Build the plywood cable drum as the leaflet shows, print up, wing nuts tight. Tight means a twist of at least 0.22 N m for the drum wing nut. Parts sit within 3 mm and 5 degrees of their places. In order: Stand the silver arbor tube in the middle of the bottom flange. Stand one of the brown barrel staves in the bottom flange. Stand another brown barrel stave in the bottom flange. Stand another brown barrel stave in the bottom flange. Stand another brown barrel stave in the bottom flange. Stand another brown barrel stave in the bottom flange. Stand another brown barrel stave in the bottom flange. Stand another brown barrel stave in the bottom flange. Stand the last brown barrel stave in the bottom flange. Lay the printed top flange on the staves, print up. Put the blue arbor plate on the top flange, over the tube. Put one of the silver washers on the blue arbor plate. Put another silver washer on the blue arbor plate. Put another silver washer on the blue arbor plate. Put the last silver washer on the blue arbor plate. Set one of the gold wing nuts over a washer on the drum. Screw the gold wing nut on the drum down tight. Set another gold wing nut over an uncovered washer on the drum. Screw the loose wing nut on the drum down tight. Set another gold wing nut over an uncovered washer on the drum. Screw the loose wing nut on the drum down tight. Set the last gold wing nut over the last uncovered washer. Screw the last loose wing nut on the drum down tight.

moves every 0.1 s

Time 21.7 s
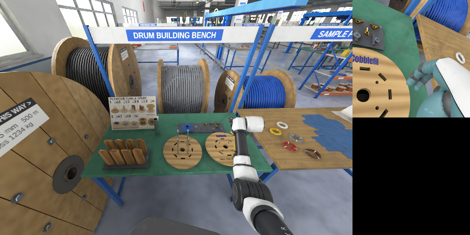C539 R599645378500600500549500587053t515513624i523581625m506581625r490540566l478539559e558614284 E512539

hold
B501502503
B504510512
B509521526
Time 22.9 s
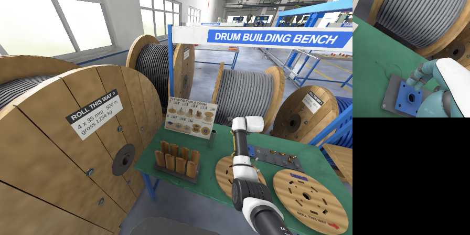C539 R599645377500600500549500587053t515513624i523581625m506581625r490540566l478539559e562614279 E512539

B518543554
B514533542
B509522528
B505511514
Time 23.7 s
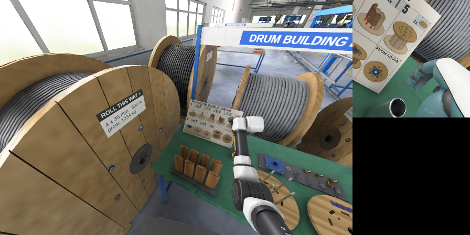C539 R599646378500600500549500587053t515513624i523581625m506581625r490540566l478539559e557614284 E512539

hold
hold
hold
hold
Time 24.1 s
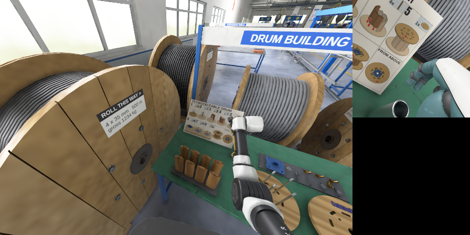C539 R599645378500600500549500587053t515513624i523581625m506581625r490540566l478539559e558614284 E512539

R501500498
R501502498
R501504497
R501504497
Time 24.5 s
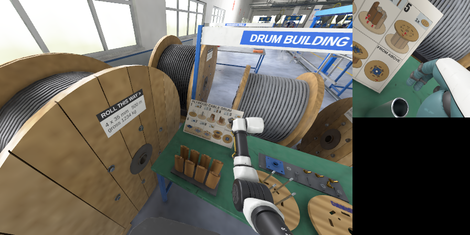C539 R600647377500600500549500587053t515513624i523581625m506581625r490540566l478539559e558614283 E512539

R502503498
R502503498
hold
hold
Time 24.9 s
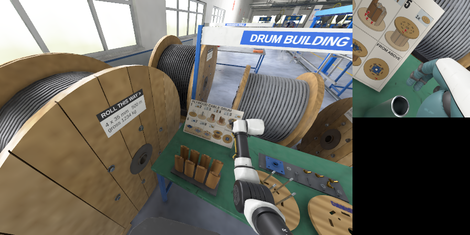C539 R601649377500600500549500587053t515513624i523581625m506581625r490540566l478539559e559615283 E512539

hold
hold
R499498499
R498497499
R498496498
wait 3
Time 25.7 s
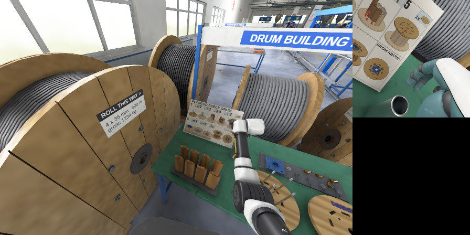C539 R601648376500600500549500587053t515513624i523581625m506581625r490540566l478539559e559615282 E512539

R499501499
R498504498
R498507497
R498509498
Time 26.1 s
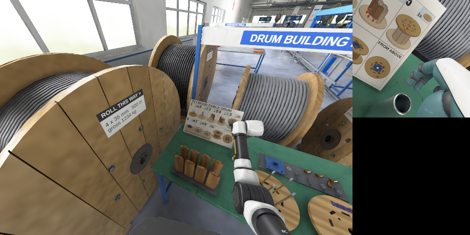C539 R601651376500600500549500587053t515513624i523581625m506581625r490540566l478539559e559616282 E512539

R498511498
R499511499
R499508499
R499504500501501500500
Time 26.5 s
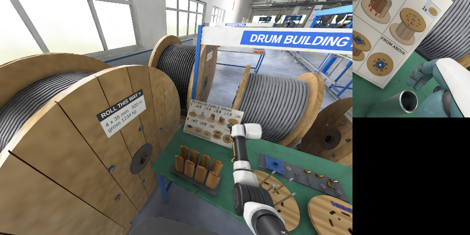C539 R601656376500600500549500587053t515513624i523581625m506581625r490540566l478539559e559616281 E512539

hold
R499499499500500500500
hold
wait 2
Rt500506500i500495500m500496500
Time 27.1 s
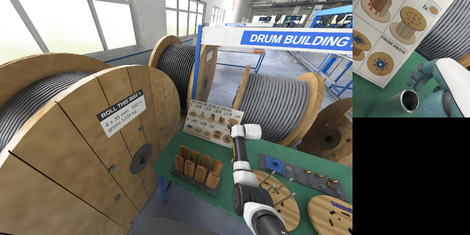C539 R601656376500600500550500587053t515513624i523581625m506581625r490540566l478539559e559617281 E512539

hold
Ri500495500m500496500
Rt500504500i500496500m500496500
Ri500496500m500496500
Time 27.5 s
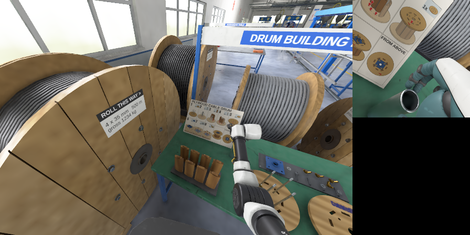C539 R601656376500600500550500587041t515519624i523575625m506576625r490540566l478539559e559617281 E512539

Rt500503500i500496500m500496500
Rt500503500i500496500m500496500
Rt500503500i500496500m500496500
Rt500503500i500496500m500496500
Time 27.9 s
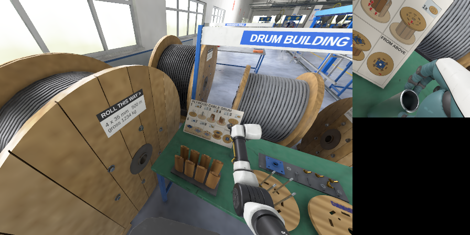C539 R601656376500600500550500587033t515522624i523570625m506571625r490540566l478539559e559617281 E512539

Rt500503500i500501500m500496500
Rt500499500i500501500m500496500
Rt500504500i500497500m500499500
Rt501514497i500491499m500494498r500501498l501500498
Rt501517496i499491498r500500497
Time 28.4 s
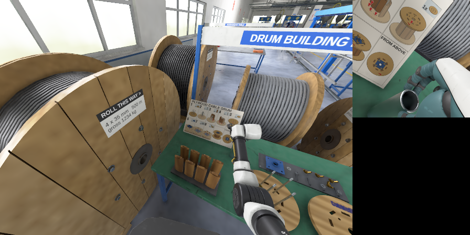C539 R601656376500600500550500587030t515524624i524569626m506569625r490540565l479539559e559617281 E512539

Rt502518495i499491497m500492497r500500497l501500497
Rt502519495i499490497m500491497r500500497
Rt502520494i499489497m500490496r500500497l501500498
Rt502521494r500500497l500500498
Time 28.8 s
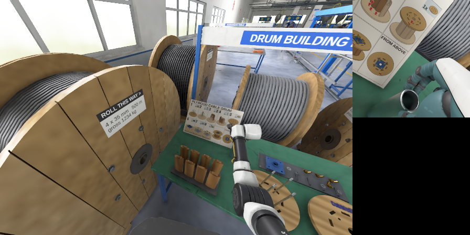C539 R601656376500600500550500587028t515525624i524569625m506568625r490540561l479539556e559617281 E512539

Ri498488497m500490496r500500497l500500498
Rt502522493m500489496l500500498
R499495499r500501497l500501498
R498491499t503523493i498488497l500501498
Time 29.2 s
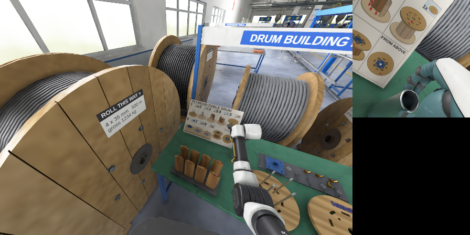C539 R601656376500600500550500587028t515525624i524569625m506568625r490541558l479540553e559617281 E512539

R499483500t503525493i498487497m499488496
R499474499t503527491i498485496m499487495r499501499l500501499
R499465498l500501499
R499464495r500501499
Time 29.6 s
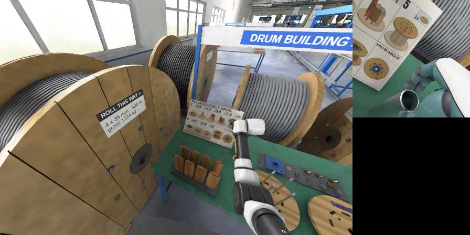C539 R600646375500600500550500587028t515525624i524568625m506568625r490541557l478541552e559616281 E512539

R501470485r500501499l500501499
R504479472
R507488458
R509494449
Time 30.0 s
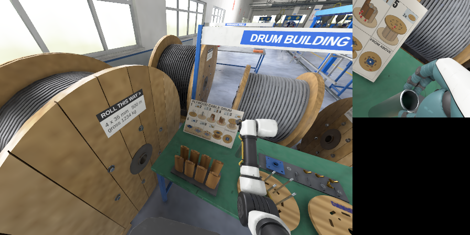C539 R603639362500600500550499587028t515525624i524569625m506568625r490542556l478542551e562621275 E512539

R510497444
R511497444
R511497446
R511498450
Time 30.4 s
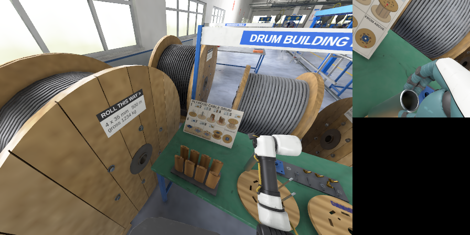C539 R608639340500600501550499587028t515525624i524569625m506568625r490542556l478542551e571630256 E512539

R510498456
R508498463
R507497469
R507498473
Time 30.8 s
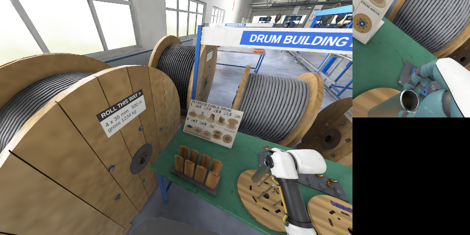C539 R612639325500600500550500587028t515525624i524569625m506568625r490542556l478542551e584630237 E512539

R508499476
R510500478
R513502480
R515504483
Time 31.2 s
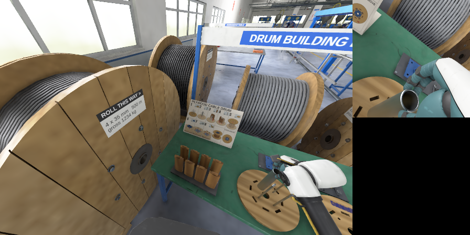C539 R617641316500600500550500587028t515525624i524569625m506568625r490542556l478542551e598621221 E512539

R517505486
R518506488
R515508491
R510509494
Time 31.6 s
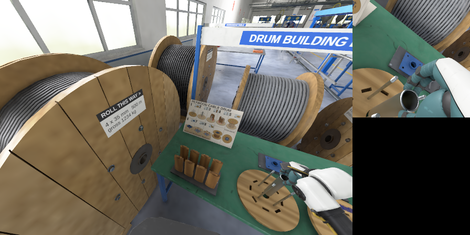C539 R624645312500600500550500587028t515525624i524569625m506568625r490542556l478542551e608607210 E512539

R504507498
R500504500
R498501501
R499499500
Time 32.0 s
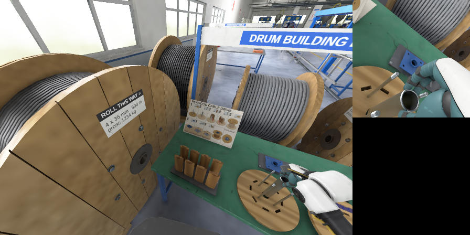C539 R625647311500600500550500587028t515525624i524569625m506568625r490542556l478542551e608608209 E512539

R499498500
hold
hold
hold
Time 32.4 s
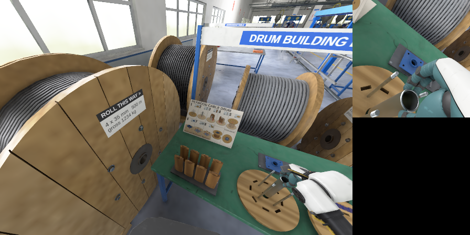C539 R625647311500600500550500587028t515525624i524569625m506568625r490542556l478542551e608608209 E512539

hold
R498497502
hold
hold
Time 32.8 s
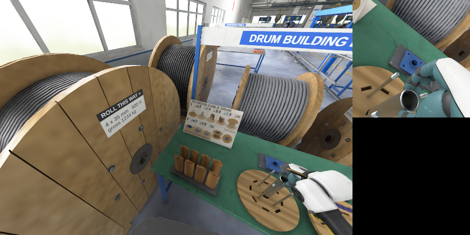C539 R625647311500600500550500587028t515525624i524569625m506568625r490542556l478542551e607609210 E512539

hold
R499499501
R499502500t504527491i497484495r500501500
R499504500501500501500
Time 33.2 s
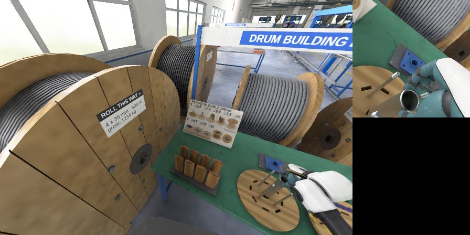C539 R625649311500600500550500587028t515525624i524569625m506568625r490543556l478542551e607610210 E512539

R499506499
R500505499
R499503500
R499501500
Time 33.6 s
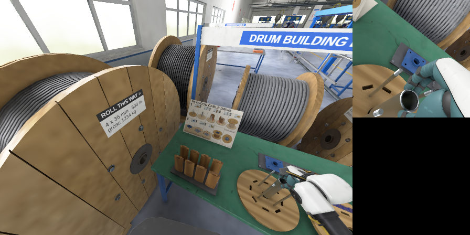C539 R625651311499600501550500587028t516525624i523569625m506568625r490543556l478542551e606611209 E512539

R499500500
R499501500
R498502501
R498502501
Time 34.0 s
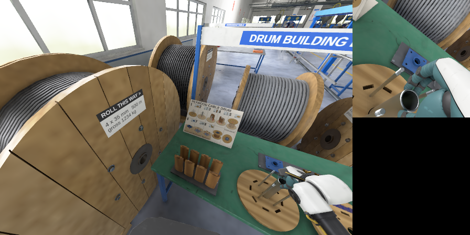C539 R625653312499600501550500587028t516525624i523569625m506568625r490543556l478542551e605612209 E512539

R499503500
R500504500
R499502500
R498501501
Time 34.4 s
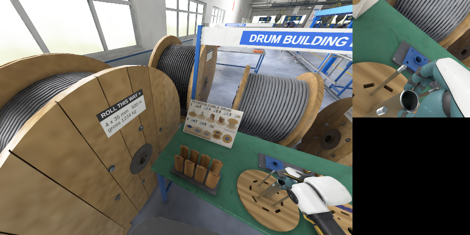C539 R625655311499600501550500587028t516525624i523569625m506568625r490543556l478542551e603614209 E512539

hold
R499499500t502527491m500488496
hold
hold
